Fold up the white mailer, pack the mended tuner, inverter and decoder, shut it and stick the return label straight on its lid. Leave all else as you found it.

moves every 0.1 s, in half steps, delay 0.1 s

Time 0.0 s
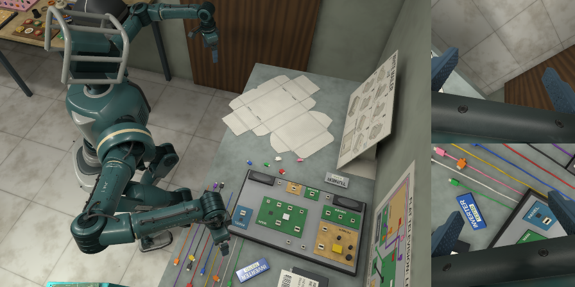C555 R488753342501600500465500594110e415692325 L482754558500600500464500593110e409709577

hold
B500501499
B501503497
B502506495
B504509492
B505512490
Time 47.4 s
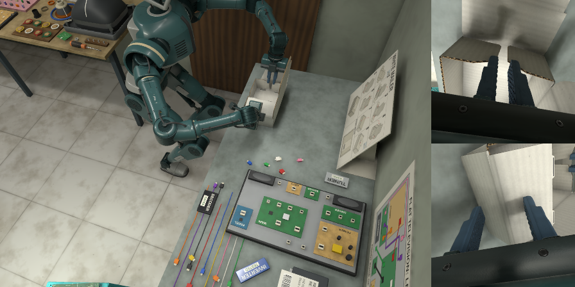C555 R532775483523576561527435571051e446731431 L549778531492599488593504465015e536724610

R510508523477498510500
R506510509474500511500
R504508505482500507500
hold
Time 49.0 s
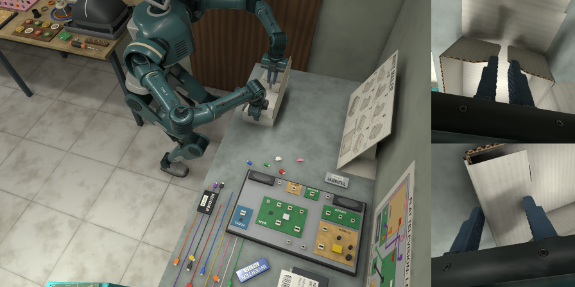C555 R532780486510596525535473590051e461723437 L549778531492599488593503465015e536724610

R497530490468500513500
R499524492468498513500
R499516494468498513500
R499508494466500512497
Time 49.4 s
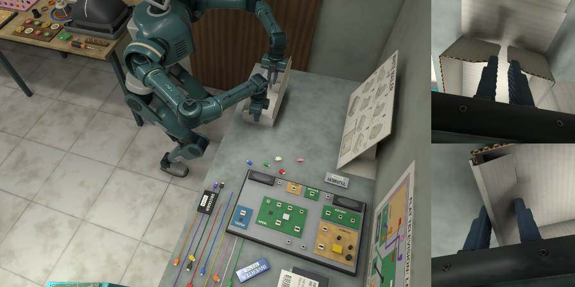C555 R532784484501600501536499593029e469721443 L550778531492599488593503465015e536724610

R497504490466500512500
R497502490470500513490
R497500490481500508490e520484517
R499500494493500502490
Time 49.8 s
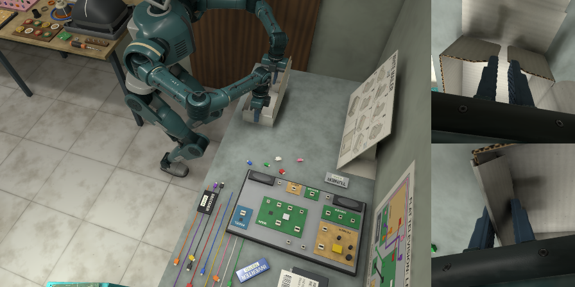C555 R531784482493598481535520591021e475718448 L550778531492599488594503465015e536724610

R499500494499500502490
R501502496499500502491
R501504496496500502491
R501506496495500504492
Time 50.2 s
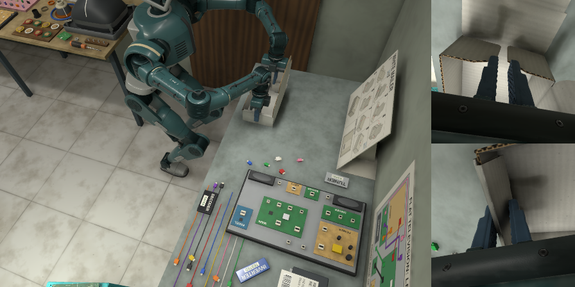C555 R530783482494598483536518591015e474717447 L550778531492599488594503465015e536725610

R500506497495500504492
R500506497495500504492
R500506497495498504507
hold
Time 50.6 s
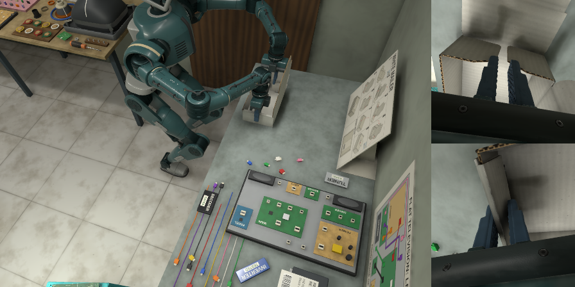C555 R530783482494598483536518592014e474717447 L550778531492599488594503465014e536725610

R501506498502500501500
R502506501514500495500
R502506501520500493500 L500516500
R502506501523500492500 L500514497
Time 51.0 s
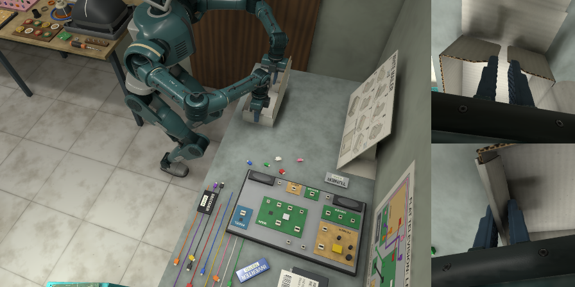C555 R531784482497600491536510593013e471719444 L550778531492599488594504465015e536725610

R500510500520500493507 L500496500
R501520498510500497507 L500468503
R500528497502500501507 L503452510500492500497
R498534499 L504456518500476500500
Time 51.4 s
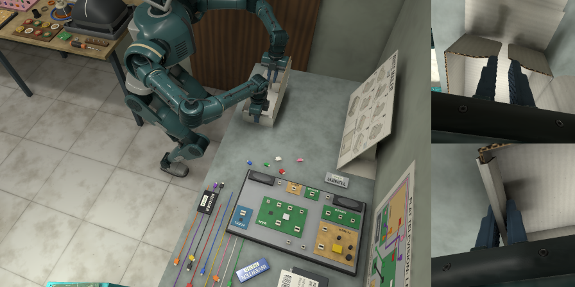C555 R531786482501600500536500593009e468721442 L550773531492599488594504467015e536722611

R498534499499500502507 L506472525504464501500
L508480529504460501497
L509486532504462501500
L512492534504462501497
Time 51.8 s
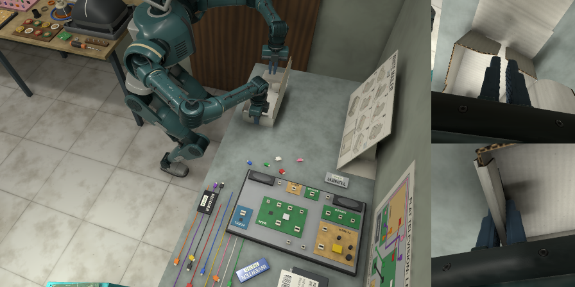C555 R531788482501600500536500593009e468722442 L551768537495599489600504494009e536720617

L513496532504462501500e498488526
L513500532504460501497
L515504534503460502500
L515506534503462502500
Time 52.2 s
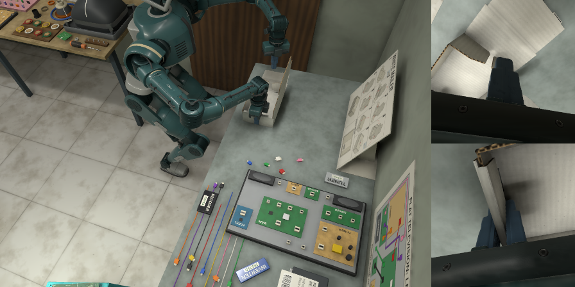C555 R531788482501600500536500593009e468722442 L554767545497600491597505523000e535718622

L515508534504462501500
L516510532504462501500
L514512531504462501500
L514516531506462502500
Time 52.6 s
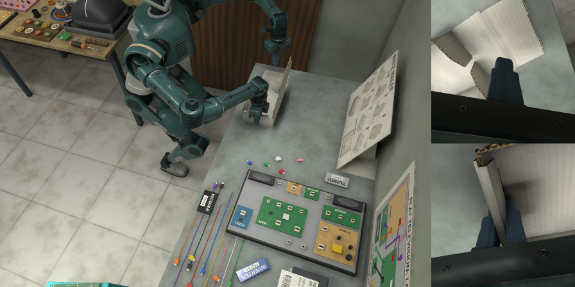C555 R531788482501600500536500593009e468722442 L557769552499600493587504550000e534719628

L513518530506462502500
L514520528504462501500e496500515
L512522527503462500500e496500515
L512524524503462500500
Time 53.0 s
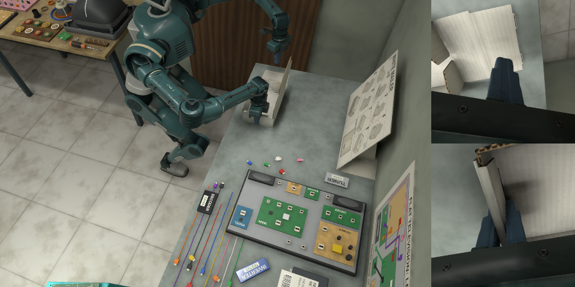C555 R531788482501600500536500593009e468722442 L559773558500600496569503572000e533719631

L510528523504462501500
L510528520504462501500
L510526517504464501500
L509524514504466501500
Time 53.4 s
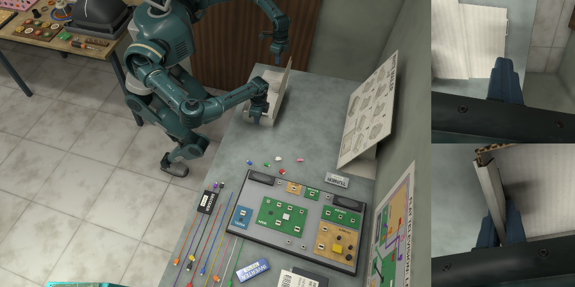C555 R531788482501600500536500593009e468722442 L561778562501600499546501589000e533722633

L508522513504474501500
L506520512
L506516509500498500500
hold
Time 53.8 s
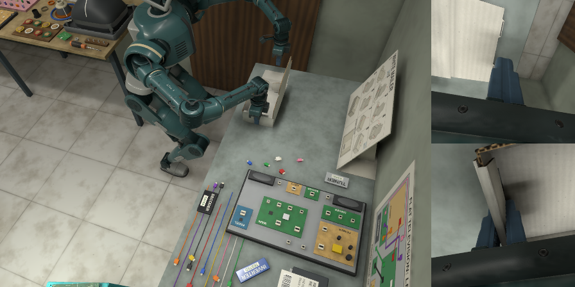C555 R531788482501600500536500593009e468722442 L562782565500600501536499593000e532724634

L502502501
hold
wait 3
L502502497
hold
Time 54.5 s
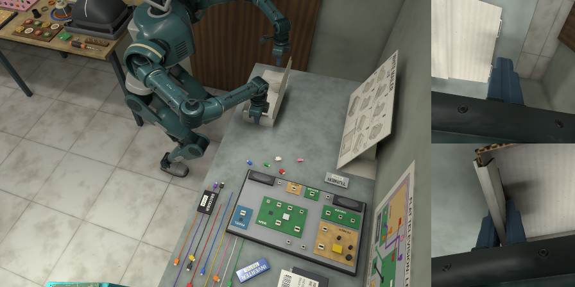C555 R531788482501600500536500593009e468722442 L562782565501600501536499593000e532724634

hold
hold
R497516500502500501490 L500528500
L499550502
L498554503499500502500
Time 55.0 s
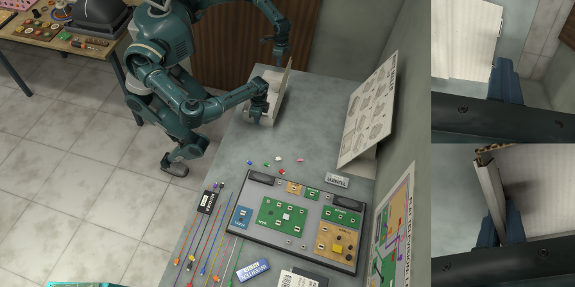C555 R531788482501600500536500593009e468723442 L562786565500600501536499593000e532726634

L498538499e500512497
L496522495e501504496
L497506490e502498494
L496502489
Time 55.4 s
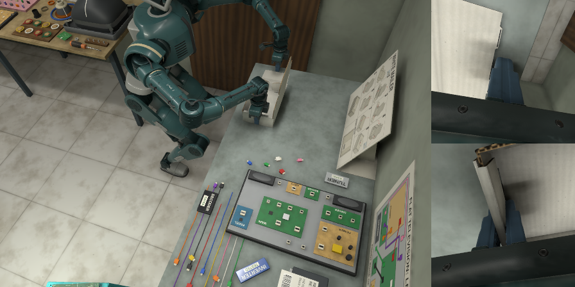C555 R531788482501600500536500593008e468722442 L562792565500600500536500593000e532727633

L496496492
L498488496
L500476497
L498466493
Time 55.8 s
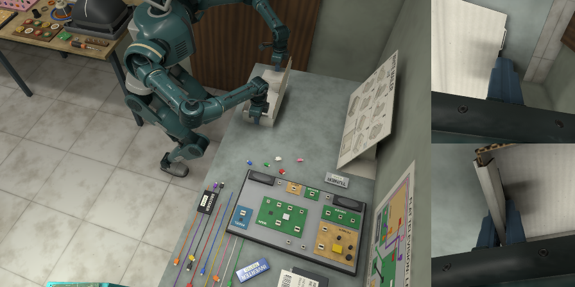C555 R531788482501600500536500593008e468722442 L561790564500600500536500593000e532726633

L497460488496500502500
L495466484485500506500
L494476478472500511500
L490480470465500514500
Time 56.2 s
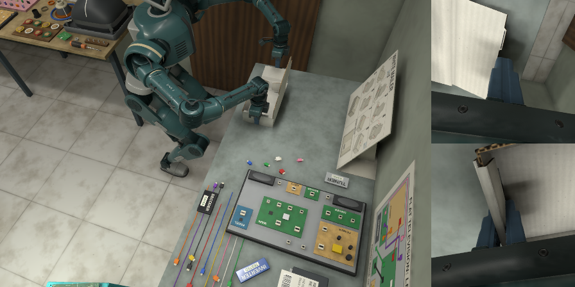C555 R531788482501600500536500593008e468722442 L561783562497600493535507593000e532725636

L486478462465502514500
L486482459462502514500
L488486466462500514540
L498486493464500515540
